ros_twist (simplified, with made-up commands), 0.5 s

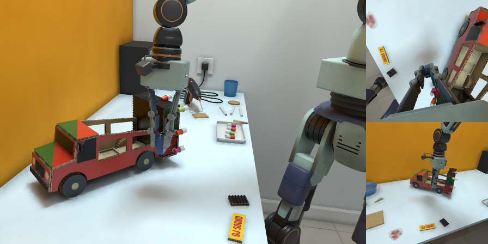R 540 -210 138, 8 6 -99, 62 -78 0, 16. Camera 908 338 433, -58 -73 -36, -80 60 6

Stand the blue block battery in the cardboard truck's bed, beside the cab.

twist: {linear: {x: 0.094, y: -0.161, z: 0.102}, angular: {x: 0.00, y: -0.02, z: -0.69}}
gripper: {position: 0.010}
